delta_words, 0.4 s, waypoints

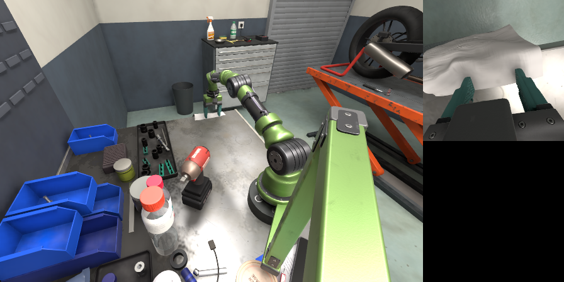R 5 545 944, -1 100 4, 95 0 31, 70. Camera 1459, 0 62 79, 100 0 0

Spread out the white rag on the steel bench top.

R right 2 down 2 near 3
